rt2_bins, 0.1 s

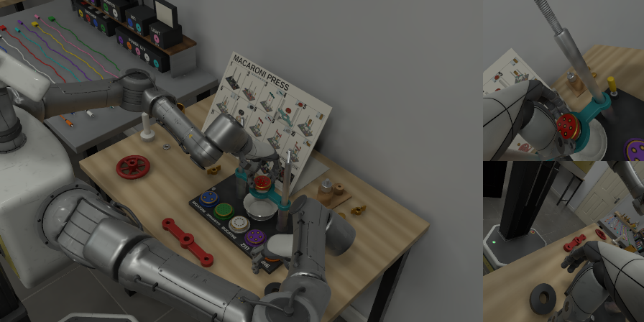R 436 -387 842, 0 1 -100, -33 94 1, 85, tips 10 0 134, 25 101 135, 7 101 135, -11 43 71. L 600 -170 897, -1 0 -100, -98 20 1, 41, tips 14 -21 134, 26 -78 135, 7 -79 136, -11 -46 60. Base. Camera -134 -847 1869, 52 53 -67, 73 -68 2

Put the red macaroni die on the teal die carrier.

0 128 128 122 128 128 128 45 128 128 128 128 128 128 128 128 128 128 128 128 128 128 128 128 128 128 191 128 128 128 128 128 128 128 128 128 128 128 128 128 128 128
